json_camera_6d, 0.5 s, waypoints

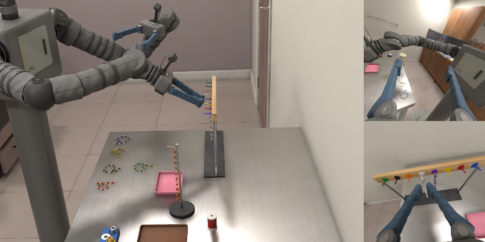R 59 -71 1645, 86 48 18, -6 45 -89, 13. L -196 -301 1807, -55 46 -69, -83 -35 43, 124. Camera 871, -6 -89 -44
{"right": {"position": [0.059, -0.071, 1.645], "rotation": [0.506, -0.758, -0.411, -0.059, 0.445, -0.893], "gripper": 0.013}, "left": {"position": [-0.196, -0.301, 1.807], "rotation": [0.045, -0.816, -0.577, -0.831, -0.351, 0.432], "gripper": 0.124}}

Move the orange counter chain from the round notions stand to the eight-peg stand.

{"right": {"position": [-0.010, 0.011, 1.488], "rotation": [0.499, -0.732, -0.465, -0.161, 0.448, -0.879], "gripper": 0.013}, "left": {"position": [-0.196, -0.301, 1.807], "rotation": [0.044, -0.816, -0.577, -0.831, -0.351, 0.432], "gripper": 0.124}}
